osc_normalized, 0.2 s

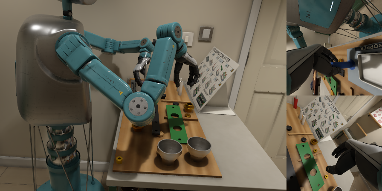R 469 -322 224, -1 -1 -100, 100 8 -1, 42, tips 15 18 124, 21 75 125, 4 75 125. L 434 -9 101, 24 -42 -88, 88 47 1, 17, tips 15 -29 124, 21 -62 126, 3 -61 125. Base. Camera -11 -1029 532, 36 84 -41, 93 -37 7

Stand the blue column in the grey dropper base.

[-0.003, 0.000, 0.000, 0.000, 0.000, 0.000, 0.12, 0.000, 0.000, 0.000, 0.000, 0.000, 0.000, 0.000, 0.000, 0.000, -0.002, -0.001, 0.003, -0.006, 0.003, -0.032, 0.96, 0.000, 0.000, 0.000, 0.000, 0.000, 0.000, 0.000, 0.000, 0.000, 0.000, 0.000, 0.000]
